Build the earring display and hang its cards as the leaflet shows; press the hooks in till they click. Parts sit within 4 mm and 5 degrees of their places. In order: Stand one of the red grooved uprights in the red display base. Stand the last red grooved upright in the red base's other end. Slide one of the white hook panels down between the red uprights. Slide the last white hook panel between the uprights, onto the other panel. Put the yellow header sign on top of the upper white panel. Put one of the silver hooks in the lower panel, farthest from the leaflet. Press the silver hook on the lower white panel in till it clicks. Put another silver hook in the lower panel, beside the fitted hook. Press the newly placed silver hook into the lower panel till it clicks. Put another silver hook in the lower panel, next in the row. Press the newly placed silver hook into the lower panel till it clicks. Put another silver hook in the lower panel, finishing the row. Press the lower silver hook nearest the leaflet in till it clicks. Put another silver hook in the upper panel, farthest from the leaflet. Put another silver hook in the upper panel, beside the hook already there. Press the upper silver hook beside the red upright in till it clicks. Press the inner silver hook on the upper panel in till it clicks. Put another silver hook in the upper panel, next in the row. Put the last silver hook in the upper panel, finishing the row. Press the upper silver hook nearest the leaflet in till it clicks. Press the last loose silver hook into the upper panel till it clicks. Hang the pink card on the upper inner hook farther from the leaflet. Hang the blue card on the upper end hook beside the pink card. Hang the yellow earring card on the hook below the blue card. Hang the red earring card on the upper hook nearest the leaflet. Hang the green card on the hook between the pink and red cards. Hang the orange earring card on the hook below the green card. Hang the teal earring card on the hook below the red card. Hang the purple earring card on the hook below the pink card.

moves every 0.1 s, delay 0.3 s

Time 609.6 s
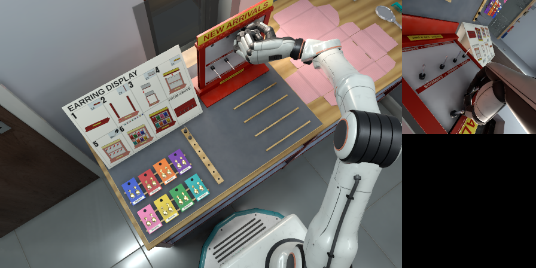C569 R534700425445501584420530448000t525550654i526578656m509564589r486562579l469560572e580632300

R498499500
R497499499501500500500t501514494i502487494
Rt502517492i503485492
R499500500t502519491i503483491
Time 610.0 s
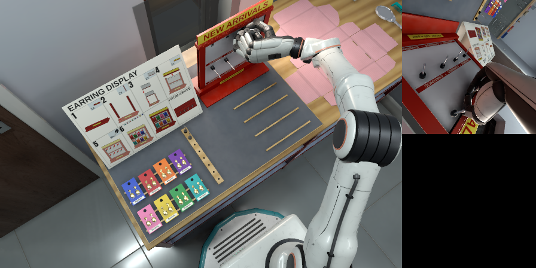C569 R534700426445501584420530448000t525550654i527578656m509564589r486562579l469560572e580632300

R499502500t503520490i502482490
R500503500t504520490
R500501498
R501501496
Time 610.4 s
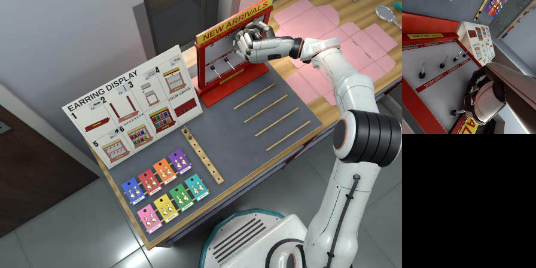C569 R534700425445500584420530448000t523550654i529578656m509564589r486562579l469560572e580633301

hold
hold
hold
R498499500
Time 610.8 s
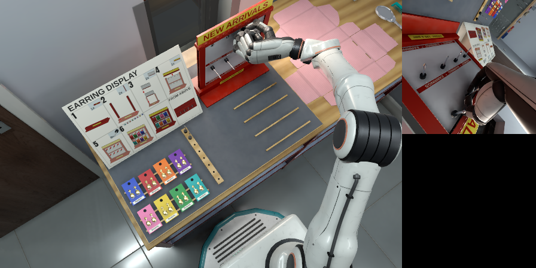C569 R534700425445500584420530448000t523550654i526578656m509564589r486562579l469560572e580632300

R497497502
R497497502t504519491i503484491
Rt504515493i503487493
Rt503517492i502484492
Rt504519490i498483490
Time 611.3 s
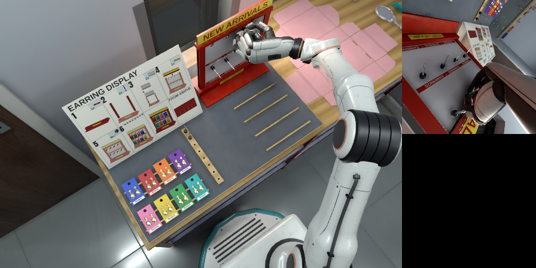C569 R534700425445501584420530448000t524550654i526578656m509564589r486562579l469560572e580632300

Rt504520490i501482490
hold
hold
R499498500t502511496i502491496
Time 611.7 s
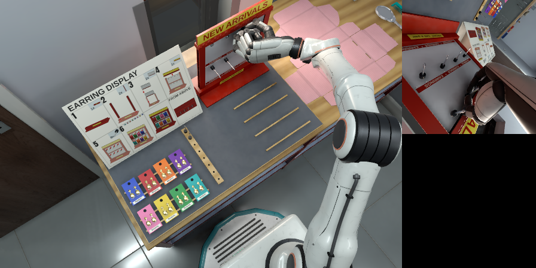C569 R534700426445501584420530448000t524550654i527578656m509564589r486562579l469560572e580632300

Rt499500500i500499500
R499498499t500499500i500501500
Rt500498500i500501500
R500498499t501498500i500502500
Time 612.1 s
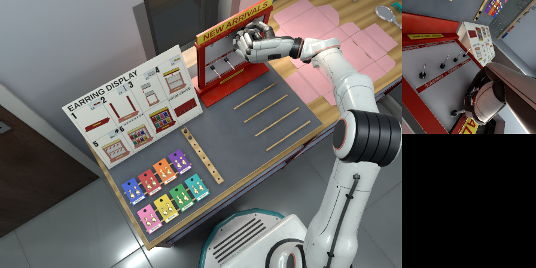C569 R534700425445501584420530448000t524549654i526578656m509564589r486562579l469560572e580632300

Rt500497500i500502500
Rt500495500i499508500m500498506r500498505l501498505
Rm500497510l500498504
Rt499496501i499505500m500497511r500497510l501497508
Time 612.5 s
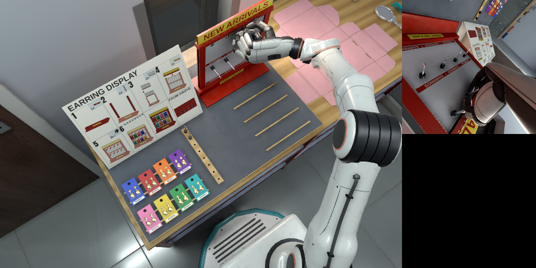C569 R534700425445500584420530448004t525547654i526581656m509564589r486562579l469560572e580632300

Rt499497501m500500509r500499506l500499505
Rm500501507r500500505l501500505
Rm500500503r500500503l501500502
Rm500501503r500500503l501500502
